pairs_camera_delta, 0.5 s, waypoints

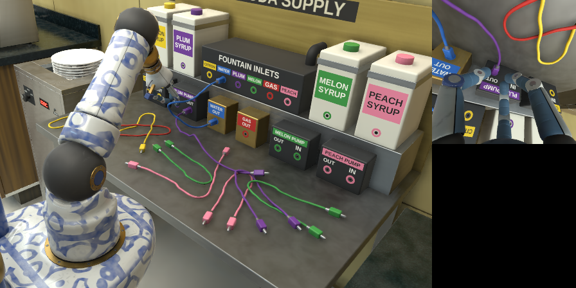R -160 -158 1366, 27 57 78, -69 -45 57, 20, tips 0 -35 146, 8 5 147, -8 5 146. Base. Camera 648, 4 -87 -49

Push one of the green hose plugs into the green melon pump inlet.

position x=+14 y=-44 z=-125 rotation rx=-4.4 ry=+11.0 rz=+18.3 grip=+1 thumb thumb_x=+0 thumb_y=-1 thumb_z=+1 index index_x=+0 index_y=+0 index_z=+0 middle middle_x=+0 middle_y=+0 middle_z=-1 | base forward=+0 left=+0 turn_left=+0.0
